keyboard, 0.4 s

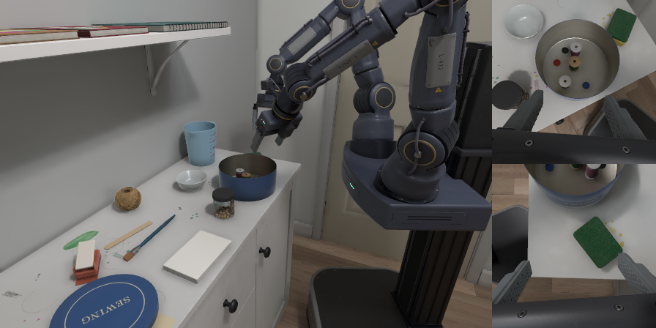R 85 382 1129, -11 95 -31, -94 0 34, 110. L 57 334 849, -29 85 44, 83 0 55, 77. Camera 527, 0 42 91, 100 1 0

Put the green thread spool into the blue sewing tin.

esc
